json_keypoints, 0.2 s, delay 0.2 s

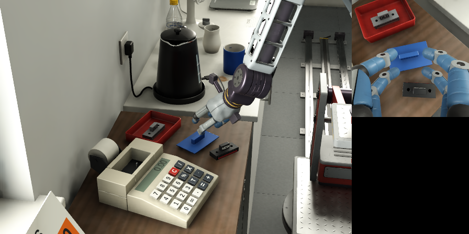R 406 -479 87, -42 -49 -77, -76 66 0, 40, tips 18 -28 147, 18 28 147, -18 28 146, -18 -27 147. Camera 1798 -296 943, -84 -17 -51, -18 98 -2
{"arm": {"points": [456.5, -421.0, 178.4, 428.6, -499.0, 86.6, 383.5, -459.9, 86.5], "thumb": [18.4, -28.1, 146.6], "index": [18.4, 27.5, 146.7], "middle": [-18.4, 27.8, 146.4], "ring": [-18.4, -27.5, 146.7]}}

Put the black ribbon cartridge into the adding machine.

{"arm": {"points": [473.1, -380.3, 168.0, 439.5, -455.5, 75.7, 397.0, -413.3, 76.2], "thumb": [18.4, -28.1, 146.9], "index": [18.4, 28.5, 146.3], "middle": [-18.4, 28.1, 146.2], "ring": [-18.4, -28.5, 146.3]}}
